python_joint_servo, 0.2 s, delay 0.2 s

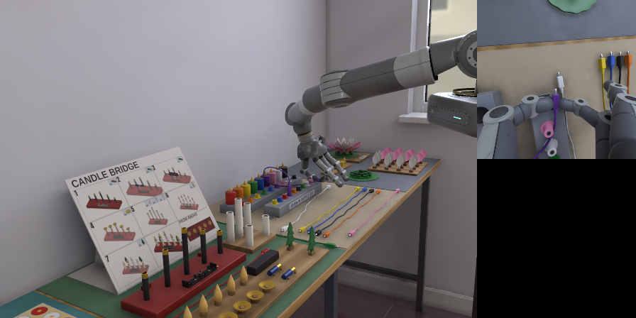R joints 31 103 -76 57 -80 -87 -9, 311 -596 35, -31 1 -95, -61 76 21, 7, tips 0 -18 157, 30 95 176, 0 13 159, -30 106 171. Torso joints 916. Base. Camera 798 1182 570, -9 -97 -23, -99 10 -4
arm.servo_j([0.546, 1.797, -1.329, 0.994, -1.397, -1.514, -0.164])
arm.gripper.move(0.007)
arm.move_thumb(0.000, -0.018, 0.157)
arm.move_index(0.030, 0.095, 0.176)
arm.move_middle(0.000, 0.013, 0.159)
arm.move_ring(-0.030, 0.106, 0.171)
torso.move(0.916)
base.move(0.000, 0.000, 0.000)

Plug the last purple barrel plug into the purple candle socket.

arm.servo_j([0.513, 1.844, -1.356, 0.986, -1.422, -1.464, -0.133])
arm.gripper.move(0.000)
arm.move_thumb(0.000, -0.014, 0.156)
arm.move_middle(0.000, 0.006, 0.156)
arm.move_ring(-0.030, 0.106, 0.172)
